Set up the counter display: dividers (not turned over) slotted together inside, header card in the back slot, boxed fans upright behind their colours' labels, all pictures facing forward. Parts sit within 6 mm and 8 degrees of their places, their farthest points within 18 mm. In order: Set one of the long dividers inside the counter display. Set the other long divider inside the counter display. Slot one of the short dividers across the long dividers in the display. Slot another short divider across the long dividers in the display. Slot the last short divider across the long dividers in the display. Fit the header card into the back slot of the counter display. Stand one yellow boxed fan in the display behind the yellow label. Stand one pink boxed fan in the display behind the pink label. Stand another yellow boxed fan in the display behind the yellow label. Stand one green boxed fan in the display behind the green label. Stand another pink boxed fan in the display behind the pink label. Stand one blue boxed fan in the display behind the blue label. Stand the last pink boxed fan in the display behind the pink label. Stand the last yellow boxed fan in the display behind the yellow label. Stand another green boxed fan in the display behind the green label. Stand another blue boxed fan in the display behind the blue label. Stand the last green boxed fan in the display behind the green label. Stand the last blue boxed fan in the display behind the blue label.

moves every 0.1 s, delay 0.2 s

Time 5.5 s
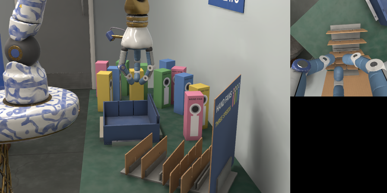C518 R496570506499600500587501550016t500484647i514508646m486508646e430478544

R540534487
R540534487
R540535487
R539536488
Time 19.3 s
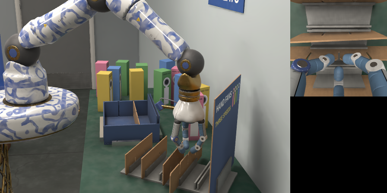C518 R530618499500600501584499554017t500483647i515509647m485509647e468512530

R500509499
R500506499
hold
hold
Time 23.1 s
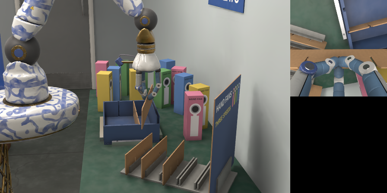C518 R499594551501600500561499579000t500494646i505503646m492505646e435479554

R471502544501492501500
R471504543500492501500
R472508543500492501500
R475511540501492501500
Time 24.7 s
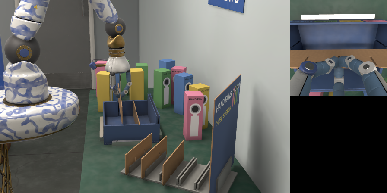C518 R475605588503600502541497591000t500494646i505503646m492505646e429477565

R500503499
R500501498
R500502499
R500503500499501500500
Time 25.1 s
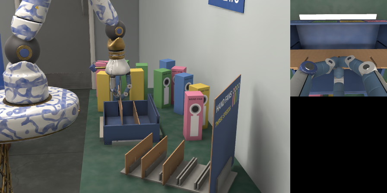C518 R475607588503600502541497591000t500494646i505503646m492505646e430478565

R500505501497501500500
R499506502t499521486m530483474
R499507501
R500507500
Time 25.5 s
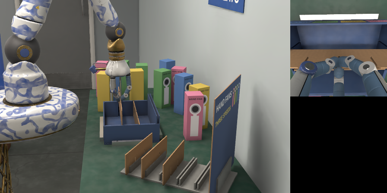C518 R475608588503600500541499591000t500494646i505503646m492505646e431479567

R500505500
hold
hold
hold
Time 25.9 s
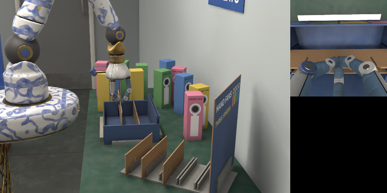C518 R475611589503600500541499591000t500494646i506503646m492505646e433480568

R501508500
R500517500500500499500
R500521500
R500522500
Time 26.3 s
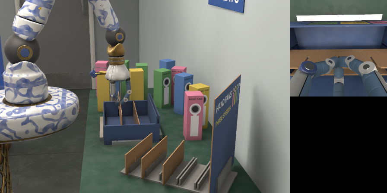C518 R475614589503600500541499591000t500494646i506503646m492505646e435481569

R500520500
R500515500
R500508500
hold
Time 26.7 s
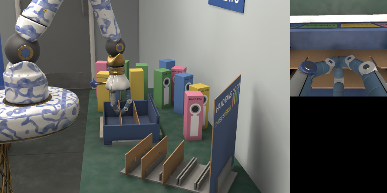C518 R475623589503600500542499591000t500494646i506503646m492505646e442485573

hold
Rt499516490i479488483m524487482
Rt500506497i492496495m509495495
Rt500499500i501500500m499500500
Rt500499500i501500500m499500500
Rt500498500i501501500m499501500
Rt500498500i501501500m499501500
Rt500494500i505503500m496503500
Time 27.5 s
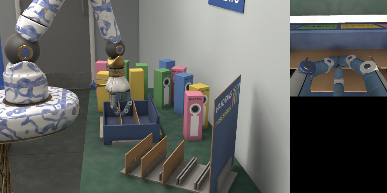C518 R475624589504600500541499591003t500491646i508503646m490506647e443486573

Rt500492500i506504500m495503499
Ri506504500
Rt500497500m499500500
Ri501501501
hold
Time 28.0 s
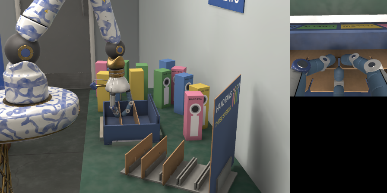C518 R475624589504600500542499591015t500484646i513507646m486509646e443487574

hold
hold
R500489500
R501477499
R504468491500502501500
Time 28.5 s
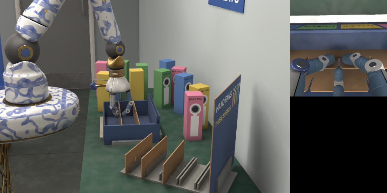C518 R475624589504600500541499591017t500483646i514508647m486508646e443487574

R510465481500503501500
R517473468500505500500
R521484459500507500500
R524491455500508501500
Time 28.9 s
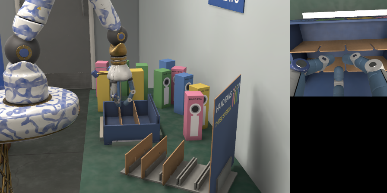C518 R478610583504600500544498590017t500483646i514508647m486508646e435480566

R525494454500508501500
R524496454500508501500e511505487
R524498454500508500500
R525499454500509500500
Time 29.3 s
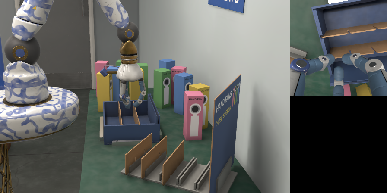C518 R488606563502600500555498584017t500483646i514508647m486508646e435479557

R525500453499509500500
R525500453499508500500
R525500454500508500500
R524501454500508500500
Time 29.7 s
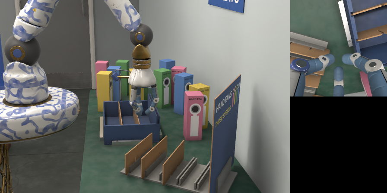C518 R499606543502600500565499576017t500483646i514508647m486508646e442483551

R524503454499508500500
R525504454499508500500
R525505454500508500500
R524509455500508500500
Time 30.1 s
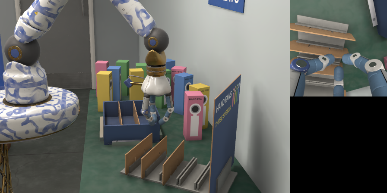C518 R510607523501600500574499568017t500483646i514508647m486508646e450489543

R521513459500507500500
R515519472499505499500
R508521485
R503514495
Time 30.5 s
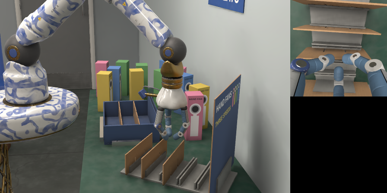C518 R519611504500600501581500559017t500483646i514508647m486508646e459499533

R501505499
R500500500500500500500
hold
R500500501
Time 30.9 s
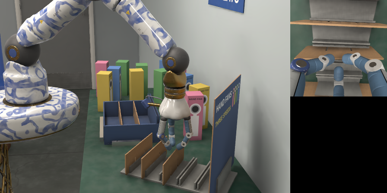C518 R521616502500600501581499558017t500483646i514508647m486508646e462504530

hold
hold
R500504500
R500509500500501500500
R500511500
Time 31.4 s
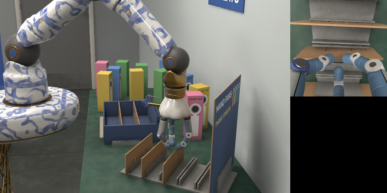C518 R521616502500600501581499558017t500483646i514508647m486508646e462504530

R500510500
R500508500
R500506500
R500503500
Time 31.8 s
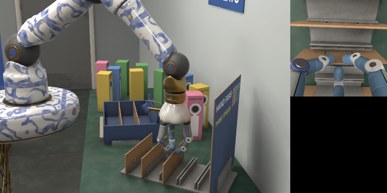C518 R521621502500600501582499558017t500483646i514508647m486508646e464506530

hold
R500500500
hold
Rt500502500i497499499m502499500
Rt500504500i495497499m504497500
Ri495497500
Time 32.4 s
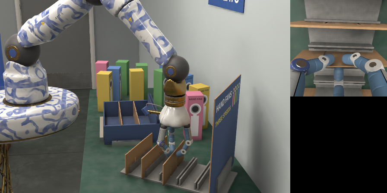C518 R521622502500600501582499558017t500483646i514508647m486508646e465507530

Rt500504500i496498500m504497500
Rt500504500i496498500m504498500
Rt500504501i495498500m503499500
Rt500504500i500500499m500500499
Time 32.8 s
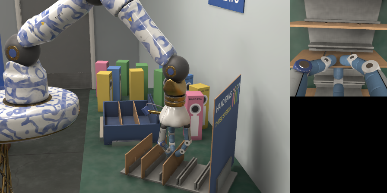C518 R521622502500600501582499558007t500487646i509505647m489506647e465507530

Rt500505500i500500499m500500499
Rt500502499i497498499m504498499
Rt500510494i486492492m515491492
Rt500518488i476486482m525485482
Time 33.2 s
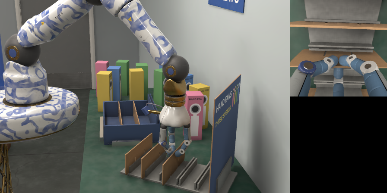C518 R521622502500600501582499558004t500491647i508505647m489506647e465507530

Rt500523484i470484475m530482474
Rt500522485i472485476m530483475
Rm529483476
hold
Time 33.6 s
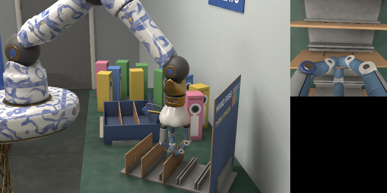C518 R521622502500600501582499558000t500493645i505502645m492505646e465507530

hold
R499489500
R499477501
R496466509500502500500
R493460519500505500500
R488462531500508500500
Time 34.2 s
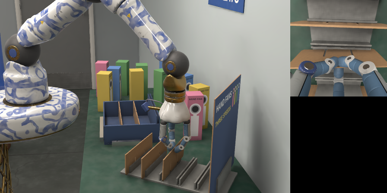C518 R521618502500600501582499558000t500493645i505502645m492505646e463504530

R483469540500511501500
R481476546500513501500
R480482548500514501500
R479486549501514500500
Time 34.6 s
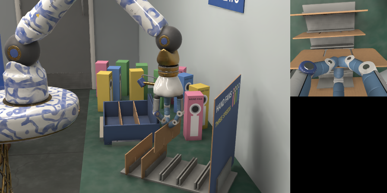C518 R516602514501600500588499548000t500493645i505502645m492505646e453492540

R479489550501514500500
R478492550501515501500
R478494551500515501500
R478495551500515501500
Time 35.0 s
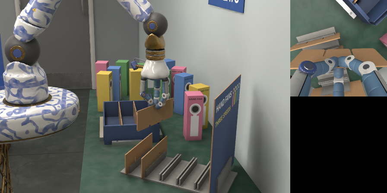C518 R507595536501600500596499529000t500493645i505502645m492505646e443483551

R478496551501515501500
R478498550501515500500
R478499550501514500500
R478499550501514501500
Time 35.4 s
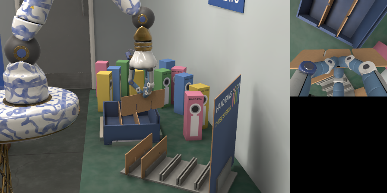C518 R497593558500600500600500507000t500493645i505502645m492505646e434479559

R478500550501515501500
R479502551500515500500
R480505550500515500500e493501520
R483509550501514500500
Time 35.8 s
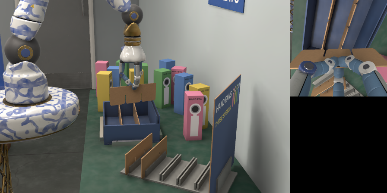C518 R488593580500600500599500485000t500493645i505502645m492505646e427477565

R488514547501513500500
R493519533501510500500
R497521519501506500500
R499513507
